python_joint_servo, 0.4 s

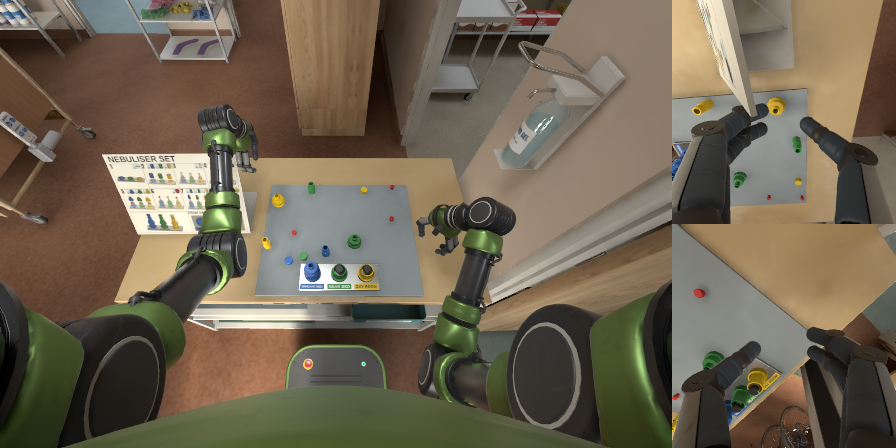R joints 20 -3 120 36 -96 126, 455 -288 989, 1 0 -100, -72 -70 -1, 51, tips 0 -35 145, 12 33 146, -12 33 147. L joints 7 35 75 12 -71 163, 729 282 1031, 0 0 -100, 98 -17 0, 35, tips 0 26 145, 12 -25 147, -12 -26 146. Torso joints 723. Base. Head 0 60. Camera 101 0 1711, 50 0 -87, 0 -100 0
right.servo_j([0.352, -0.049, 2.098, 0.626, -1.670, 2.205])
right.gripper.move(0.051)
right.move_thumb(0.000, -0.035, 0.145)
right.move_index(0.012, 0.033, 0.146)
right.move_middle(-0.012, 0.033, 0.147)
left.servo_j([0.128, 0.605, 1.303, 0.207, -1.234, 2.840])
left.gripper.move(0.035)
left.move_thumb(0.000, 0.026, 0.145)
left.move_index(0.012, -0.025, 0.147)
left.move_middle(-0.012, -0.026, 0.146)
torso.move(0.723)
base.move(0.000, 0.000, 0.000)
head.move(0.000, 1.050)

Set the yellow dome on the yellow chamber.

right.move_index(0.012, 0.032, 0.146)
left.servo_j([0.089, 0.620, 1.282, 0.255, -1.245, 2.766])
left.gripper.move(0.056)
left.move_thumb(0.000, 0.037, 0.145)
left.move_index(0.012, -0.036, 0.146)
left.move_middle(-0.012, -0.036, 0.146)
head.move(-0.002, 1.050)
